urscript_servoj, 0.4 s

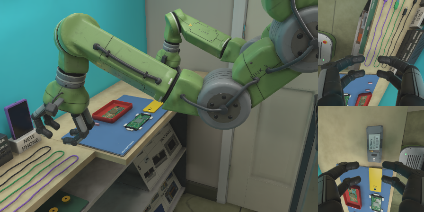R joints 9 -29 57 83 141 119 -49, 461 -248 917, 23 0 -97, -97 -1 -23, 47, tips 19 -32 130, 18 31 131, -18 31 131, -18 -31 131. L joints 13 -30 63 85 138 123 -39, 476 292 977, 32 8 -95, 90 28 32, 25, tips 18 21 131, 18 -21 131, -18 -20 131, -18 21 131. Torso joints 784. Camera 13 702 1325, 40 -81 -43, -90 -43 -2
servoj([0.1552, -0.5147, 0.9915, 1.4435, 2.4685, 2.0835, -0.8621]) # right
rq_move(160) # right
set_thumb([0.019, -0.032, 0.130]) # right
set_index([0.018, 0.031, 0.131]) # right
set_middle([-0.018, 0.031, 0.131]) # right
set_ring([-0.018, -0.031, 0.131]) # right
servoj([0.2354, -0.5275, 1.1060, 1.4803, 2.3999, 2.1416, -0.6813]) # left
rq_move(204) # left
set_thumb([0.018, 0.021, 0.131]) # left
set_index([0.018, -0.021, 0.131]) # left
set_middle([-0.018, -0.020, 0.131]) # left
set_ring([-0.018, 0.021, 0.131]) # left
set_torso([0.784])

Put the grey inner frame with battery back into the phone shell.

servoj([0.2962, -0.2961, 1.0058, 1.1051, 2.3409, 2.2430, -1.0967]) # right
set_thumb([0.019, -0.032, 0.131]) # right
set_index([0.018, 0.032, 0.130]) # right
set_ring([-0.018, -0.031, 0.130]) # right
servoj([0.2361, -0.5302, 1.1069, 1.4828, 2.3996, 2.1420, -0.6821]) # left
